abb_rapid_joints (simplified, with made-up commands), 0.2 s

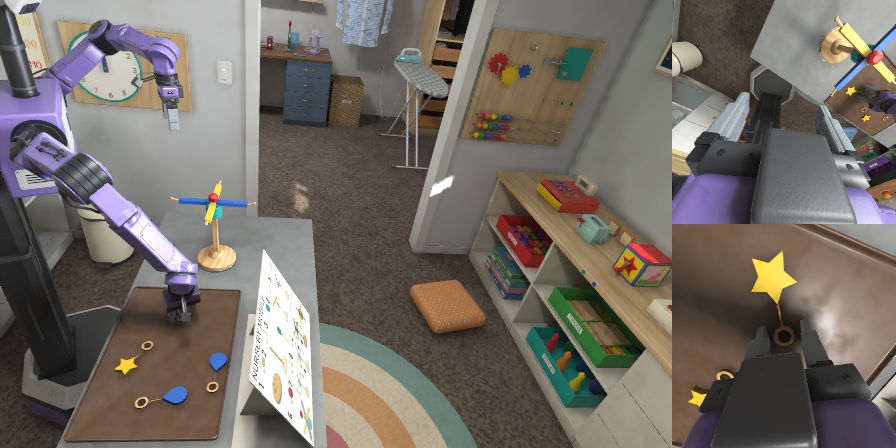R joints 130 66 -12 91 -24 -41 -115, 326 -501 22, -3 25 -97, 99 10 -1, 46. L joints 131 5 76 81 97 109 -145, 419 -49 453, 0 0 -100, 0 -100 0, 94. Torso joints 817. Base. Camera 230 -1433 992, 45 70 -56, 88 -47 12
T_ROB_R: MoveAbsJ [129.8,66.3,-12.2,91.2,-23.5,-41.3,-115.1], v10, fine, tool0;
T_ROB_R: g_MoveTo 45.8;
T_ROB_L: MoveAbsJ [131.4,5.2,76.1,80.5,97.1,109.3,-145.3], v10, fine, tool0;
T_ROB_L: g_MoveTo 94.0;
Set_torso [816.7];
Set_base [0.0,0.0,0.0];

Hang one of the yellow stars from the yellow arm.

T_ROB_R: MoveAbsJ [129.8,66.3,-12.2,91.2,-23.6,-41.1,-115.1], v10, fine, tool0;
T_ROB_L: MoveAbsJ [131.5,4.9,76.2,80.5,97.1,109.4,-145.1], v20, fine, tool0;
Set_base [-0.1,0.0,0.0];
